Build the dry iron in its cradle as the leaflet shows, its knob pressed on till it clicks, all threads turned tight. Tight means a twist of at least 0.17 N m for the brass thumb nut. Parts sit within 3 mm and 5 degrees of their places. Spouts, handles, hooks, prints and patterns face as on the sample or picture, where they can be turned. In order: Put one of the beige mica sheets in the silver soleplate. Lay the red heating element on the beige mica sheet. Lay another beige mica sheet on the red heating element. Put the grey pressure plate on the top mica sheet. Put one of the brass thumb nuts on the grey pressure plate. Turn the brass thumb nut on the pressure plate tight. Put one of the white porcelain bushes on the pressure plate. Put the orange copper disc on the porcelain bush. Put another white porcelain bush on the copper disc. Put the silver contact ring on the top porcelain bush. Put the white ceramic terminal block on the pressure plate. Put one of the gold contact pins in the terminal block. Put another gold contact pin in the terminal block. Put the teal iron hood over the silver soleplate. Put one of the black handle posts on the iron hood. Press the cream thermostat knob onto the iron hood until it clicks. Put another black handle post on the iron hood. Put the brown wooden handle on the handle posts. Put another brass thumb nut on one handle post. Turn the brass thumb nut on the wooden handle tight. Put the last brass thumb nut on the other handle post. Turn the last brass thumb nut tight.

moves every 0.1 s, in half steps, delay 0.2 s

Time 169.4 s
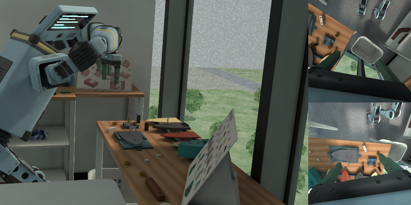C512 R457584734500600500444500583110e437547662 L441586812500600500444500583110e389544866

hold
R500496500 L500496500
R500486500e493480498 L500486500e504502501
R500472500e487460497 L500472500e506496500
R498462501e485448498 L500460500e506484498
R498452499501500498500e483442499 L498452499502500499500e503474495
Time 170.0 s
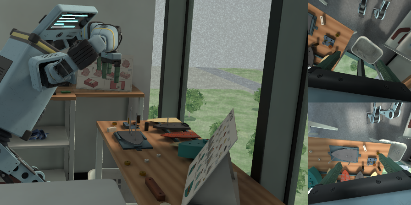C512 R457581734500600500444500583110e437545662 L441583812500600500444500583110e389545866

R499446498e483438499 L499444498501500498500e500466494
R499448498e486438502 L500446500e498462494
R500452500e488440501 L500452500e496462493
R501454502e488444501 L500456500e496462493
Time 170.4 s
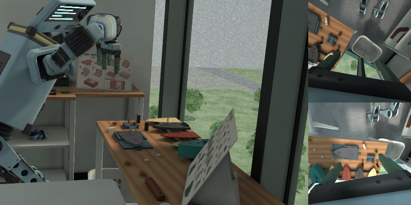C512 R457570733501600501444500583110e433533661 L441572811501600500444500583110e390539865

R500460500e490448501 L500458500e494464493
R498464499e491452498 L498462501e495464495
R499462498e489448499 L499460498e492462494
R500460500e487446499 L499460498e492462492
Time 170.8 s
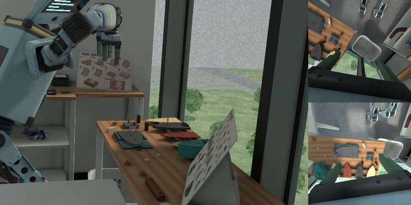C512 R457561734501600501444500583110e430520662 L441562811501600501444500583110e389531863

R500462500e489448499 L500464500502500499500e492464492
R500462500e489446499 L500464500e489464491
R500462500501500498500e487442499 L499462498e489462489
R500460500e486438502 L500462500e486460487
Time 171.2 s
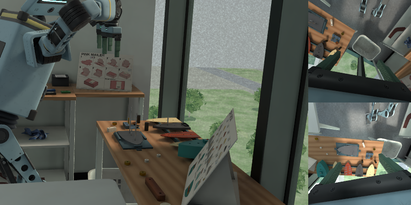C512 R456552733501600501444500583110e428508662 L441553811501600501444500583110e387522861

R501466502500500500500e487436506 L501466502498500501500e484462486
R502478501499500502500e492440508 L502480501e484470486
R505490503499500502500e498458509 L505494503499500502500e490486488
R505502503499500502500 L504506501499500502500e498502494
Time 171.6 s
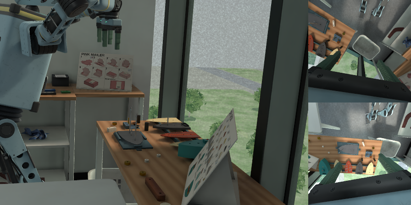C512 R456544733501600501444500583110e425495662 L441545811501600501444500583110e384513858

L502508501
hold
hold
hold
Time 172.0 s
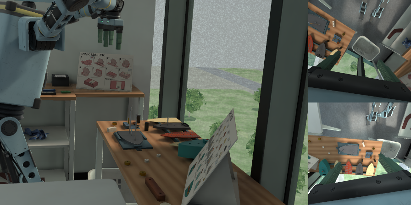C512 R457544734499600500444500583110e425489664 L442547812499600500444500583110e383513857

hold
B501498500
B502495499
B503491499
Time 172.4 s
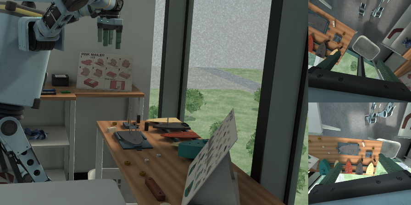C512 R457544734500600500444500583110e425490664 L441546812500600500444500583110e383512857

B504488498
B505485498
B506483498
B507480497
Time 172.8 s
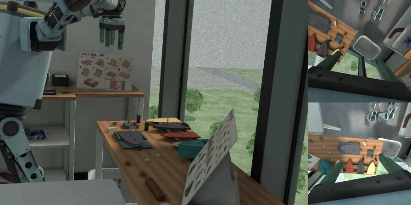C512 R460544731500600500444500583110e428490661 L445546809500600500444500583110e386512855

B508477496
B509475496
B510473497
B510471496
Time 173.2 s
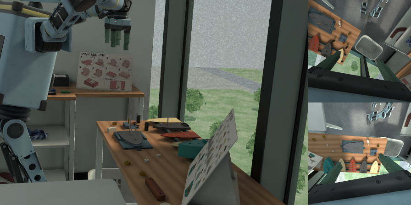C512 R468544724500600500445500584110e434490655 L453546802500600500445500583110e394512849

B511468495
B512467495
B512465495
B512464495
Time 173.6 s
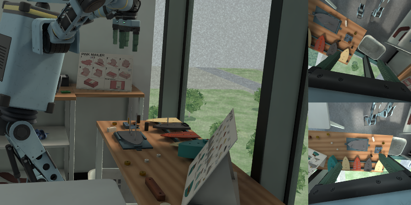C512 R479544714500600500446500584110e443490646 L465546792500600500446500584110e406512840

B513463495
B513462495
B514461495
B514461495
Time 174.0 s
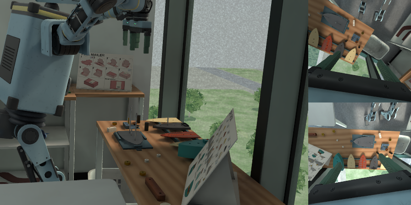C512 R491544701500600500448500585110e455490634 L479546780500600500447500585110e421512829

B514461494
L500500500 B513461494
B513462494
B513462495
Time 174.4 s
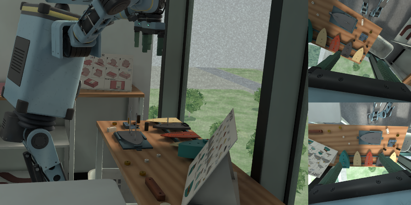C512 R505544688500600500449500586110e467490621 L494546766500600500449500586110e436512817

B513463495
B512464495
B512465495
B512467495
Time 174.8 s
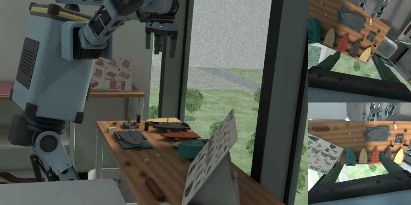C512 R518544674500600500450500587110e479490608 L508546753500600500450500587110e451512804

B511469496
B510471496
B509473496
B509475496
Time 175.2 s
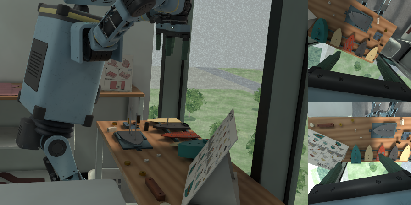C512 R529544663500600500452500588110e489490597 L520546742500600500451500587110e464512793

B508478497
B507481497
B506483498
B505486498
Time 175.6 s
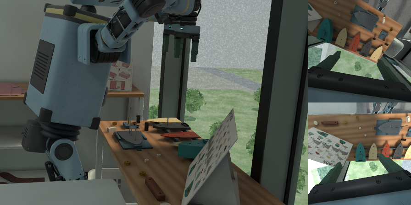C512 R537544654500600500453500588110e497490588 L529546733500600500452500588110e474512785

B504489498
B503492499
B501495500
hold
